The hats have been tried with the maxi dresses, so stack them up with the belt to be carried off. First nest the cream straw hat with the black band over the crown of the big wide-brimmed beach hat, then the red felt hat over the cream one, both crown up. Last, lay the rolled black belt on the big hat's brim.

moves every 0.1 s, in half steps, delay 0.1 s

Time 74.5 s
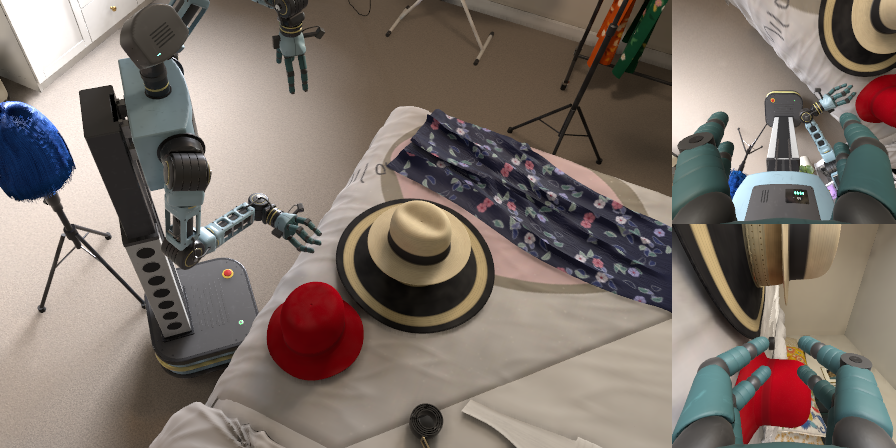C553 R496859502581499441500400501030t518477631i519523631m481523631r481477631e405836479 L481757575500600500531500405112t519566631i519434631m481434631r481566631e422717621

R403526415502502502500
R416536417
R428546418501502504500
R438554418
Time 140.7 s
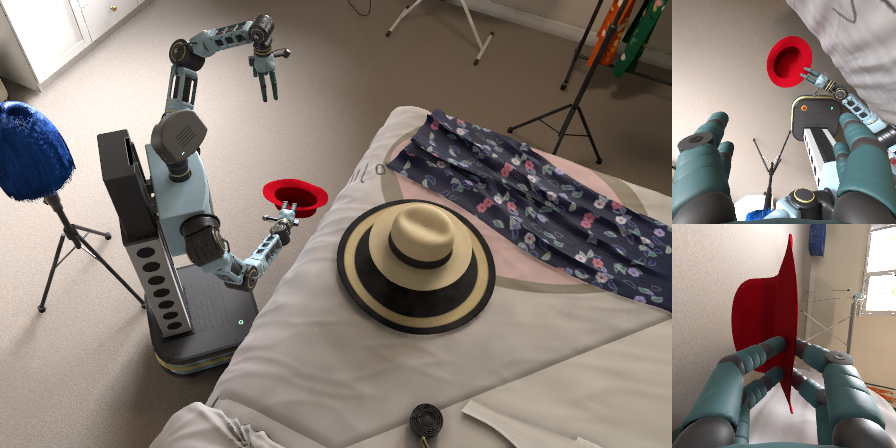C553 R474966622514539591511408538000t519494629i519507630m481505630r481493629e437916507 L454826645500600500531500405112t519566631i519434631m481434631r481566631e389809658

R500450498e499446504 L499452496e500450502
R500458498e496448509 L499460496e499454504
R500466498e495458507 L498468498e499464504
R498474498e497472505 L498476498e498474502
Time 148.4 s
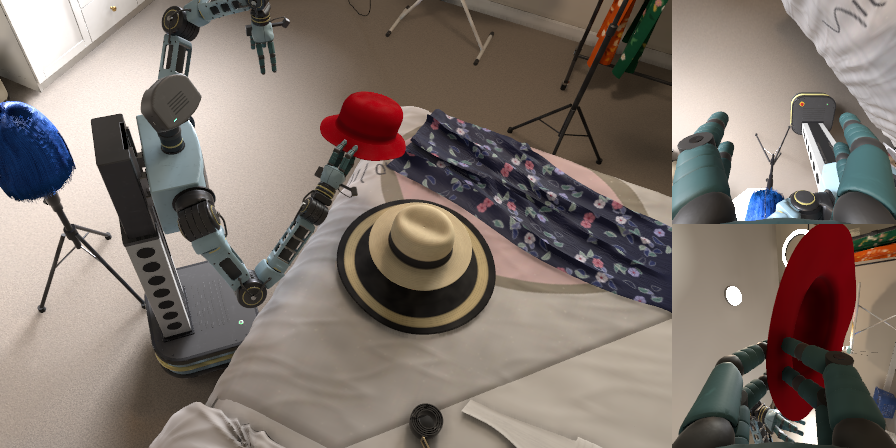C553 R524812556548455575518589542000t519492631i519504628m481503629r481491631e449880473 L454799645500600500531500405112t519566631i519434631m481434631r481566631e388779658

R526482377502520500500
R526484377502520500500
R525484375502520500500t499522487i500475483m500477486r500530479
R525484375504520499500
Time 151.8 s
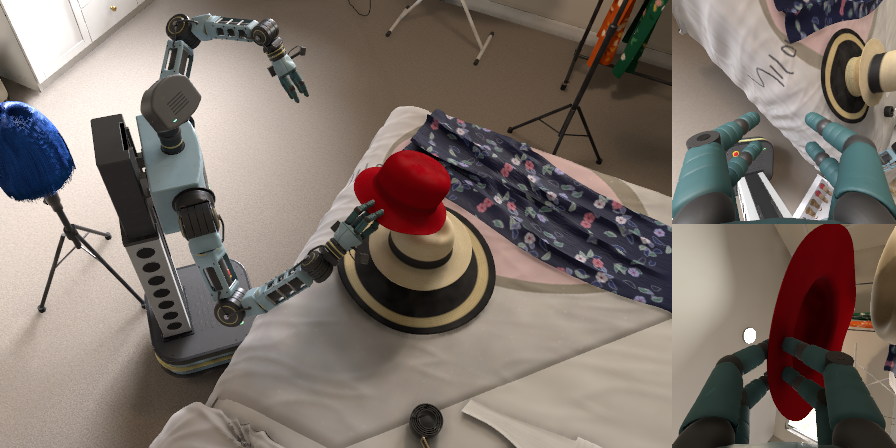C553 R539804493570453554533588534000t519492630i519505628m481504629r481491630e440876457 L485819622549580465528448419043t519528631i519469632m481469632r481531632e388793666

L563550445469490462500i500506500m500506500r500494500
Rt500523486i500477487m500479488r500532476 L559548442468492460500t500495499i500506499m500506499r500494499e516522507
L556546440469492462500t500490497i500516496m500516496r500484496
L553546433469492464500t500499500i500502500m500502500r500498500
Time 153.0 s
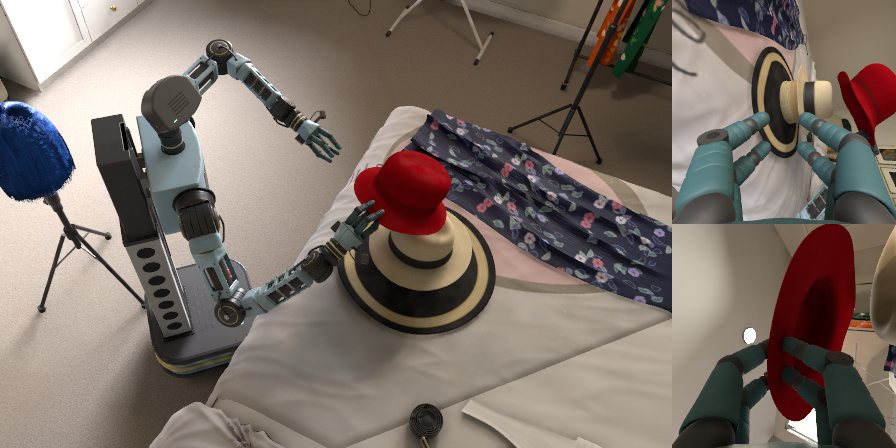C553 R539804492570453554533588534000t519492630i519505628m481504629r481491630e440877457 L513843578576531443510408463030t519523631i519477631m481477631r481523631e415815664

L527538375463498500500e562664422
L530536380463500500500e548668403
L535534390465498500500e532662388
L544528404475498497500e527626385
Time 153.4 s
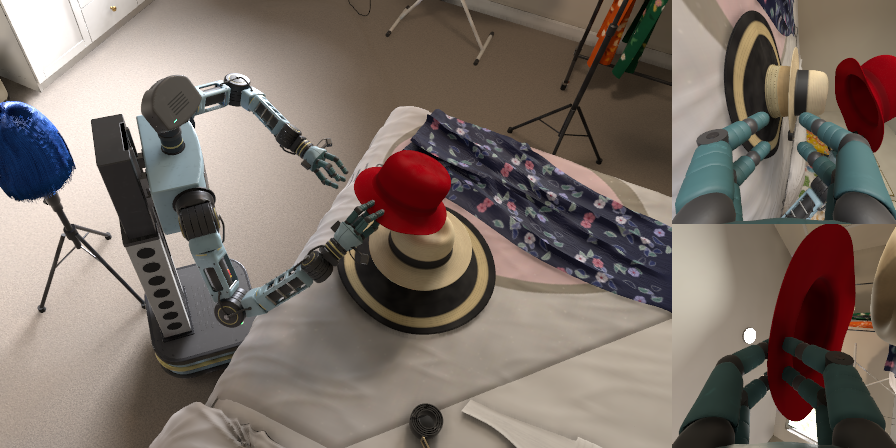C553 R539804492570453553533588534000t519492630i519505628m481504629r481491630e440876457 L519849557576520437511402482030t519523631i519477631m481477631r481523631e427840652

L549524417485498497500e526588390
Rt500523485i500478488 L558518430e530552397
L564514436495498497500
L568512439
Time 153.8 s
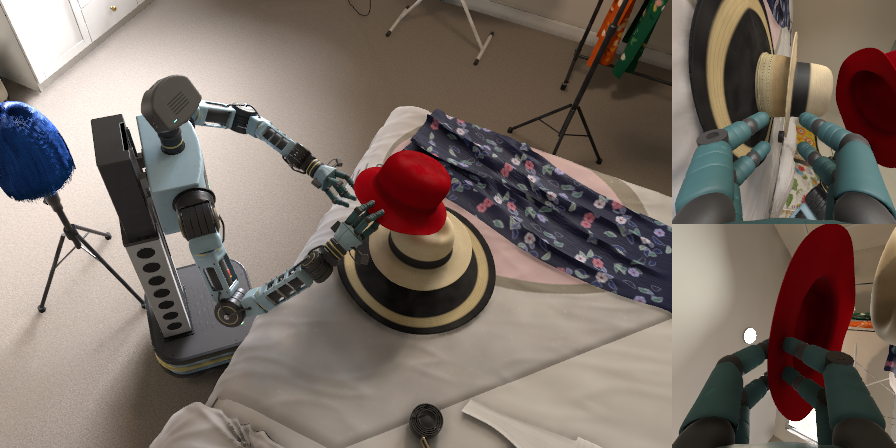C553 R539804492570453553533588534000t519493630i519506629m481504629r481491630e440876457 L528853543576513436510401491030t519523631i519477631m481477631r481523631e432857634

L568510439497498497500
L563508445e538480415
L555508451
L536504467500498498500
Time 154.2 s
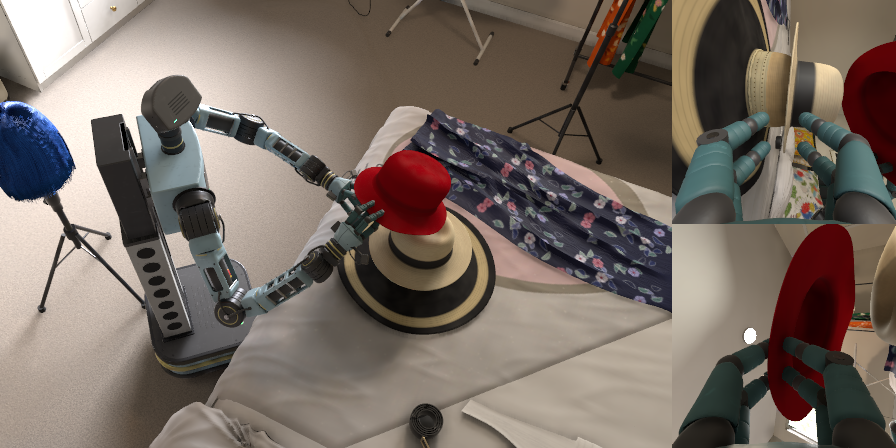C553 R539804492570453553533588534000t519493630i519506629m481504629r481491630e440876457 L540855533576511436509401493030t519523631i519477631m481477631r481523631e439855620

hold
Rr500533473
hold
hold
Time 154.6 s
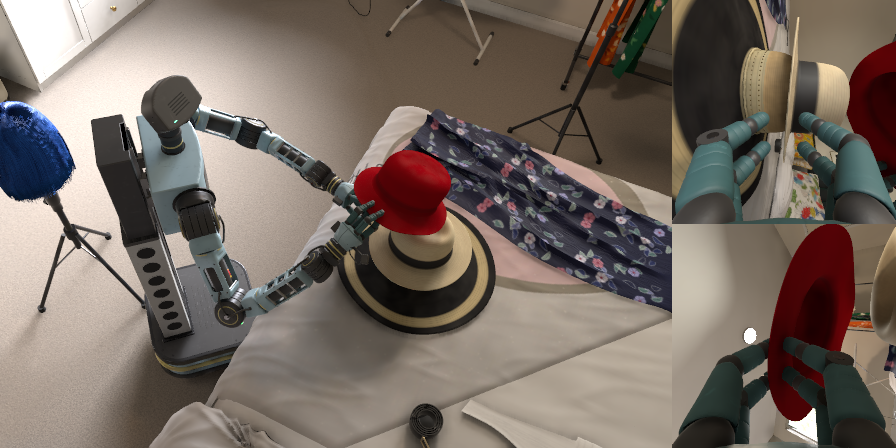C553 R539804492570453553533588534000t519493630i519506629m481504629r481491630e440876457 L543856530577511437508401493030t519523631i519477631m481477631r481523631e441854613

hold
hold
L497498503
hold
hold
Rt499523485i500478489m500479489
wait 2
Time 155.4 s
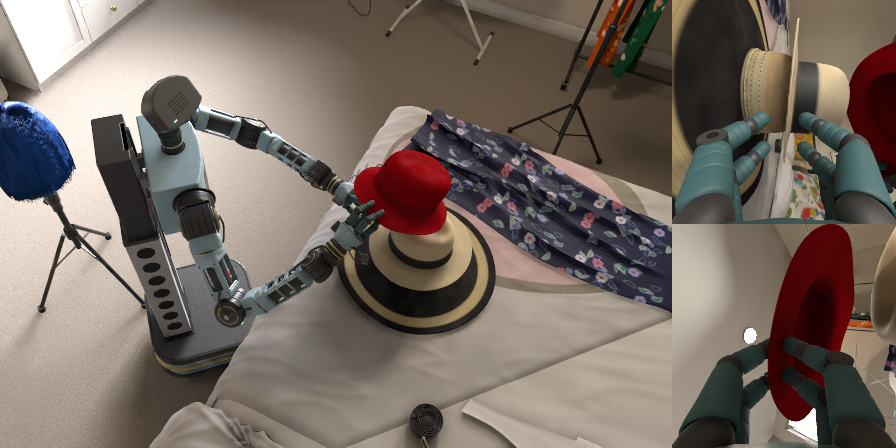C553 R539804492570453553533588534000t519493630i519506629m481504629r481492630e440876457 L543856530577511437508401493030t519523631i519477631m481477631r481523631e441854613

L505498493502502498500
L515496484503502495500
L523494476503500493500
L525492474505500493500
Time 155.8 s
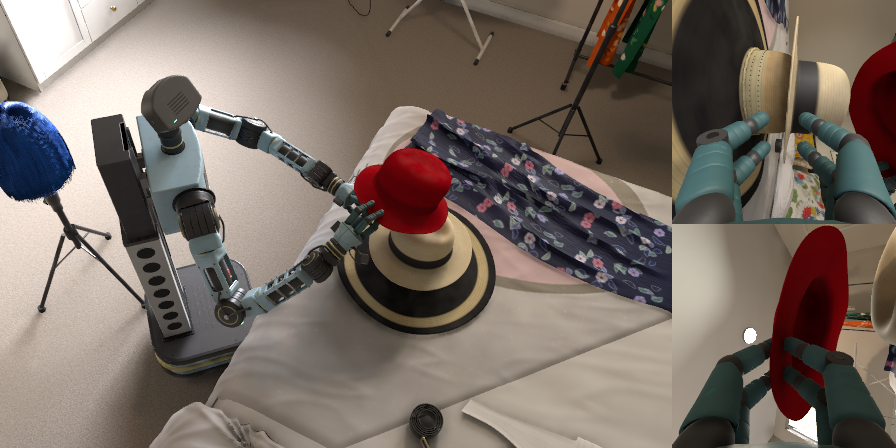C553 R539804492570453553533588534000t519493630i519506629m481504630r481492630e440876457 L545856529576510436507401492030t519523631i519477631m481477631r481523631e442852612

L525494474
L523494476505500495500
L515494484
hold
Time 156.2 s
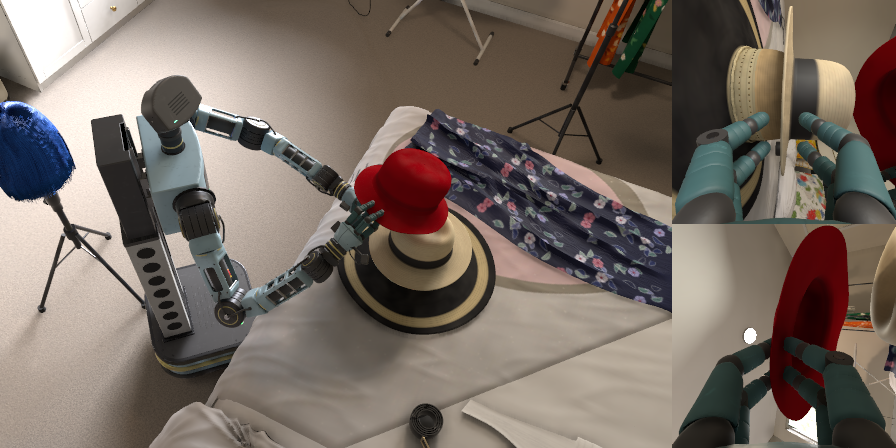C553 R539804492570453553533588534000t519493630i519506629m481504630r481492630e440876457 L550855524577509436504401490030t519523631i519477631m481477631r481523631e446846605

hold
hold
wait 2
L494498501500500498500
hold
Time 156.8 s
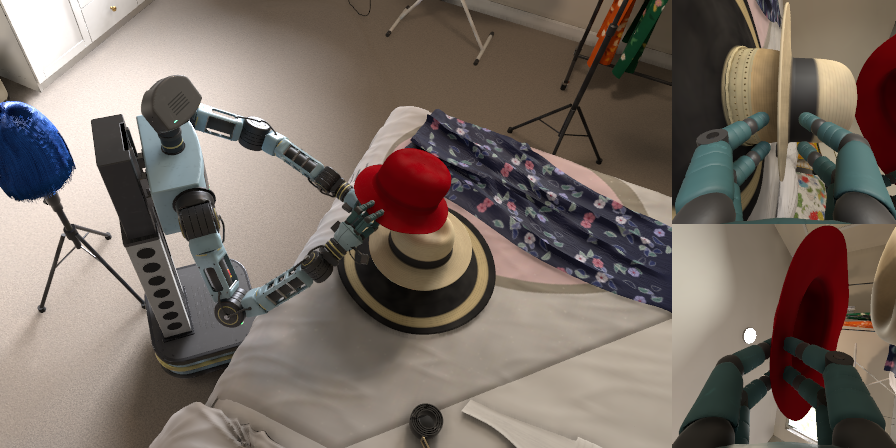C553 R539804492570453554533588534000t519493630i519506629m481504630r481492630e440876457 L551855523577509437503401489030t519523631i519477631m481477631r481523631e446844603

hold
hold
Lt500495500i500506500m500506500r500494500
hold
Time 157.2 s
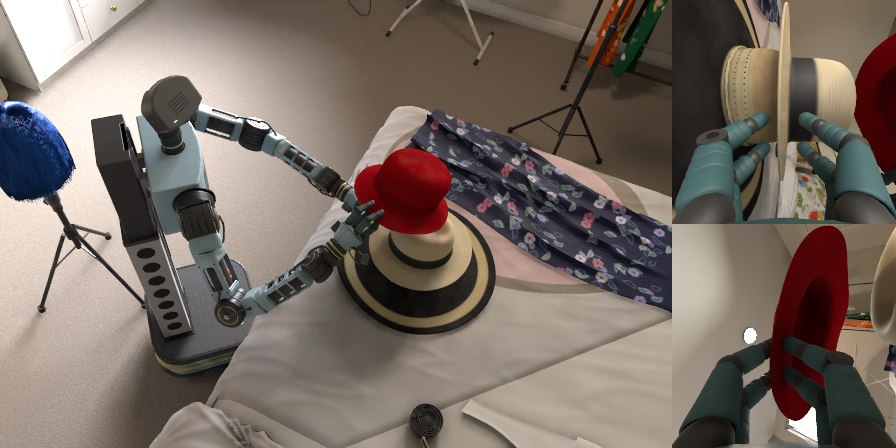C553 R539804492570453553533588534000t519493630i519506629m481504630r481492630e440876457 L551855523577508437502401489030t519523631i519477631m481477631r481523631e446845603

Lt500495500
Lt500495500i500506500m500506500r500494500
Lt500495500i500506500m500506500r500494500
Lt500495500i500506500m500506500r500494500
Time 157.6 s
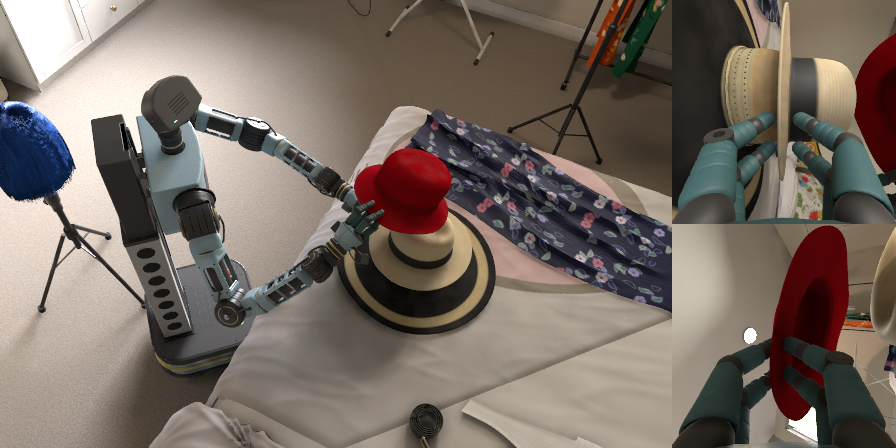C553 R539804492570453553533588534000t519493630i519506629m481504630r481492630e440876457 L551855523577508437502401489017t519516631i519484631m481484631r481516631e446845603

Lt500495500i500506500m500506500r500494500
Lt500495500i500506500m500506500r500494500
Lt500495500i500506500m500506500r500494500
Lt500495500i500506500m500506500r500494500
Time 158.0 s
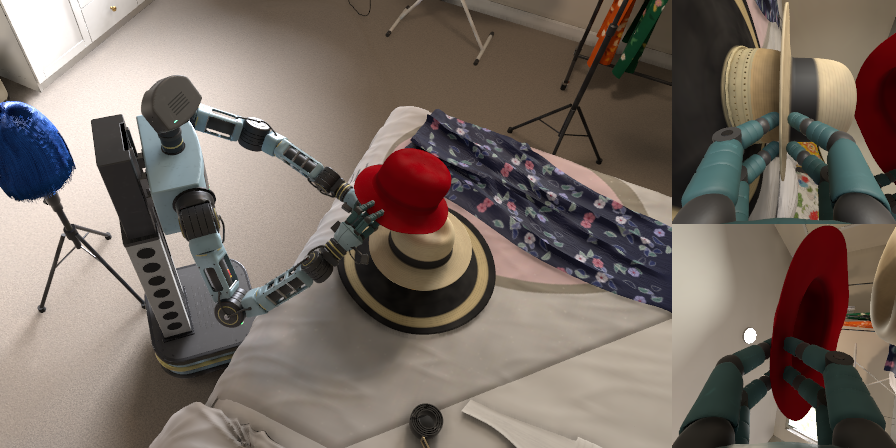C553 R539804492570453553533588534000t519493630i519506629m481504630r481492630e440876457 L551855523577508437502401489004t519510631i519490632m481490631r481510631e446845603

Lt500495500i500501499r500499499
Lt500496498i500508496m500507496r500492496
Lt500489494i500520489m500519489r500481489
Lt500483489i500530481m500529481r500471482
Lt500481488i500531479m500530479r500469480
Ri500479489r500533472 Li500530480m500530480r500470481
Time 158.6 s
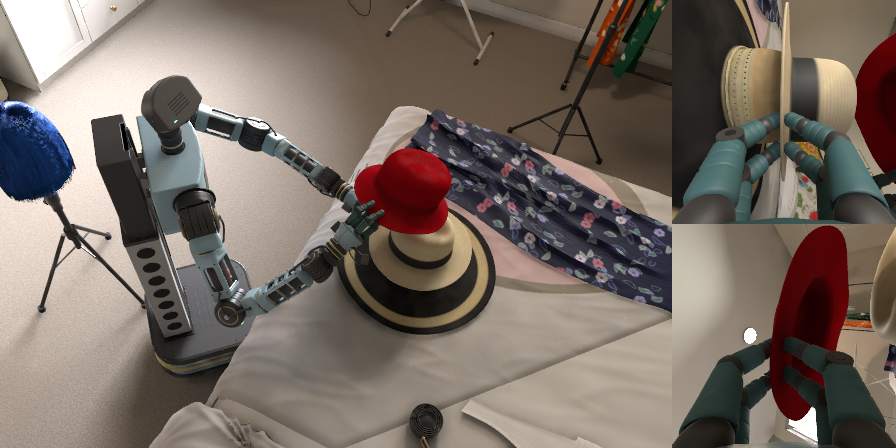C553 R539804492570453553533588534000t519493630i519506629m481504630r481492630e440876457 L551855523577508437502401489000t519506630i519493631m481494631r481507631e446845603

Lt500483490
hold
Rt500524484 L497498505
hold
hold
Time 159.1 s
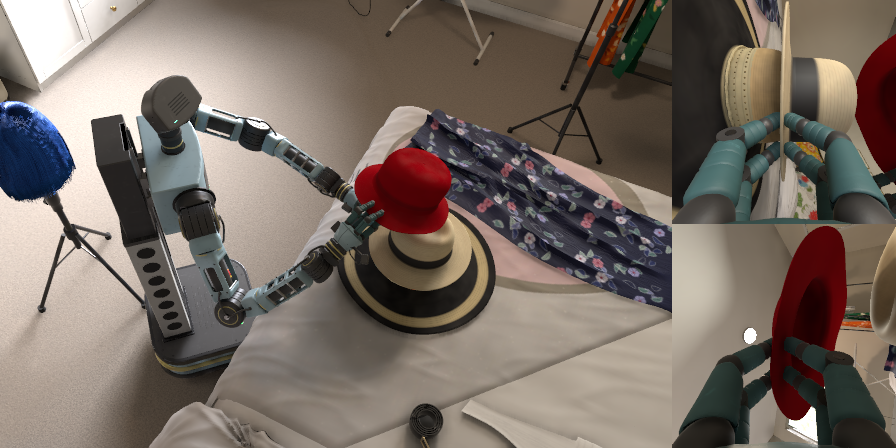C553 R539804492570453553533588534000t519493630i519506629m481505630r481492630e440876457 L551855523577508437502401489000t519506630i519493631m481494631r481506631e446845603

hold
L497496507497498503500
L500496508493498506500
L500498510492500508500
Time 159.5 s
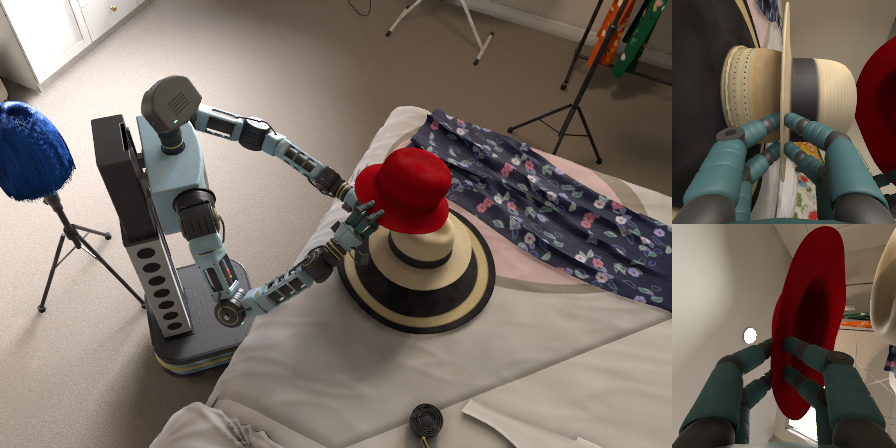C553 R539804492570453553533588534000t519493630i519506629m481505630r481492630e440876457 L551855524577508437503401490000t519507630i519493631m481494631r481506631e446845604

L502500508493500506500
L499500506495500505500
hold
hold
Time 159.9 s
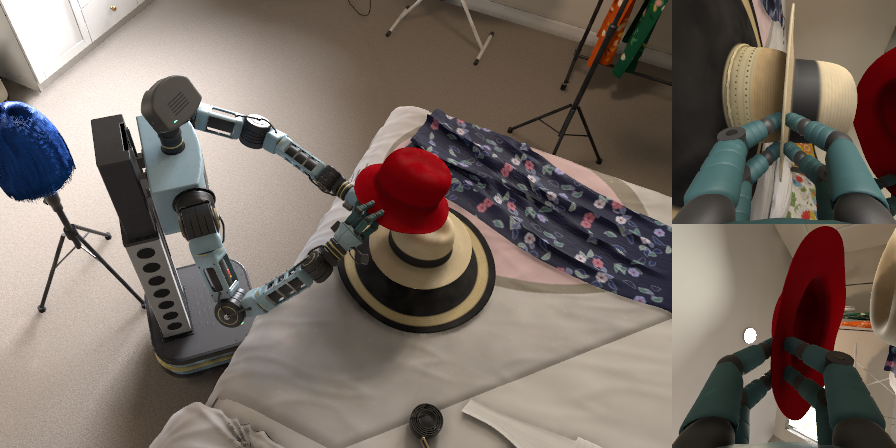C553 R539804492570453553533588534000t519493630i519506629m481505630r481492630e440876457 L551855525576509436506400494000t518508630i519494631m481493631r481506630e447843604

hold
Lt500481490i500528481m500530479r500472482
hold
L498498500
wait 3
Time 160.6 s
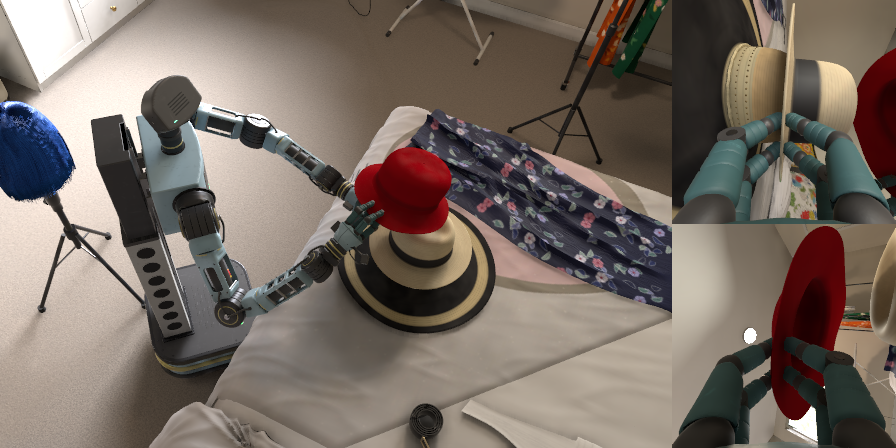C553 R539804492570453553533588534000t519493630i519506629m481505630r481492630e440876457 L551855525576509436506400494000t518508630i519494631m481493631r481506630e447842604

L498492502490498492500
L498484502482498486500
L499482506480498484500
L500486508485498489500
L500496508493500497500
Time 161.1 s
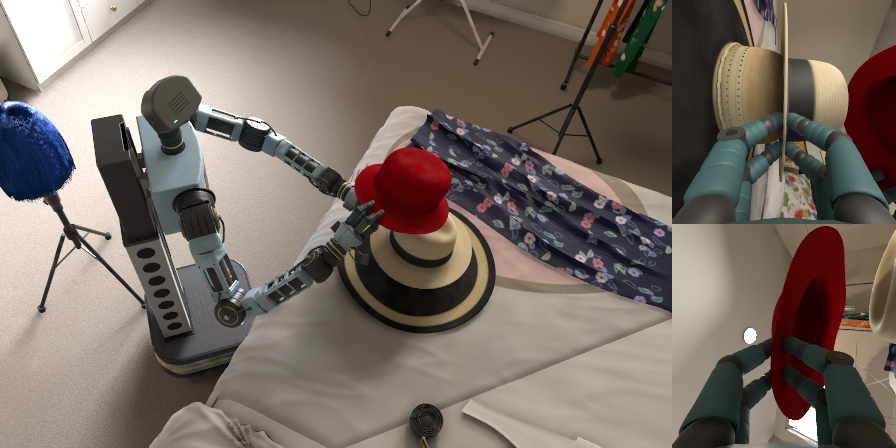C553 R539804492570453553533588534000t519493630i519506629m481505630r481492630e440876457 L552853525577500436501400501000t518508630i519494631m481494631r481506631e446845603

L499502506501500506500
L498508502509500512500
L498512502513500513500
L497510503510500510500
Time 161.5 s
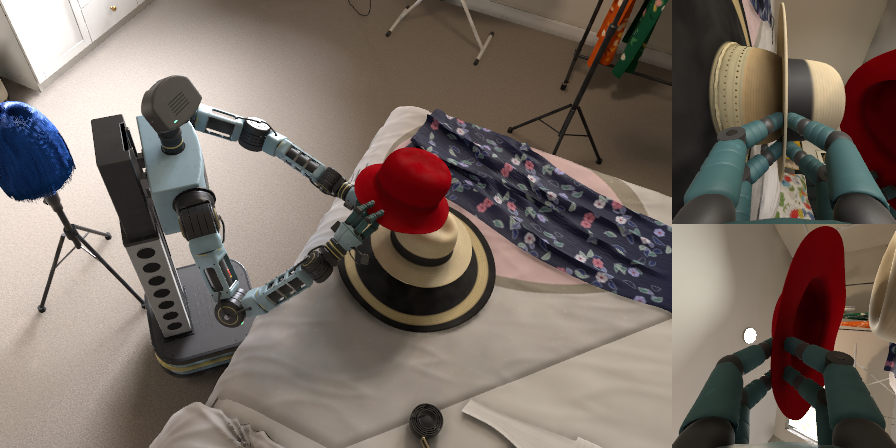C553 R539804492570453554533588534000t519493630i519506629m481505630r481492630e440876457 L552853526577500436502400502000t518508630i519494631m481494631r481507631e446844603

L497506503
hold
hold
hold
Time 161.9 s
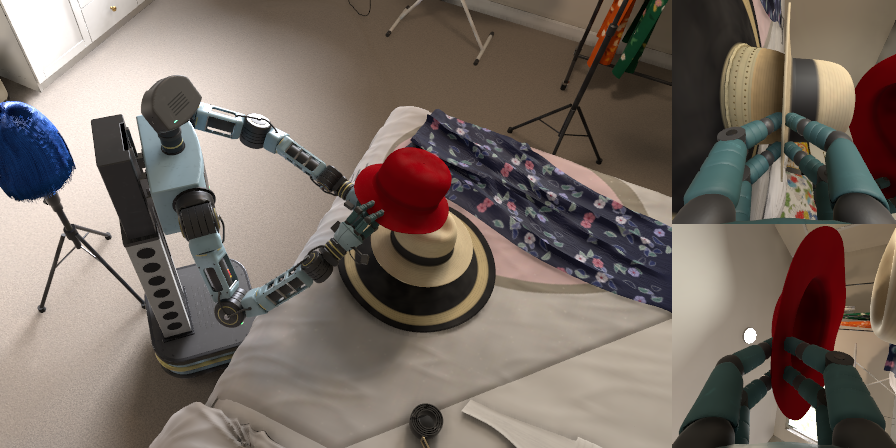C553 R539804492570453553533588534000t519493630i519506629m481505630r481492630e440876457 L552855526576506436506400498000t518508630i519494631m481494631r481507631e447842604

L496492501497500495500
L495488503494498491500
L493492504
Ri500479490 L493498504500498498500
L493504504503500503500
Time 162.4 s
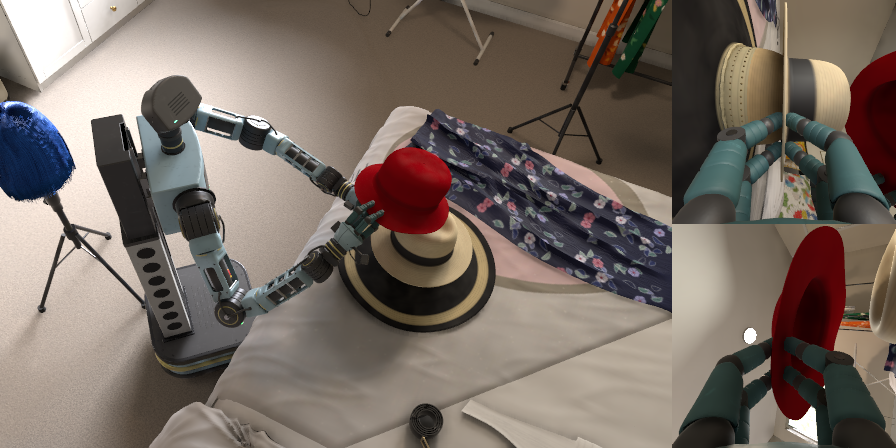C553 R539804492570453553533588534000t519493630i519506629m481505630r481492630e440876457 L552854526577502436503400500000t518507630i519494631m481494631r481507631e446844603

L495506503506500507500
L495504503506500507500
hold
hold
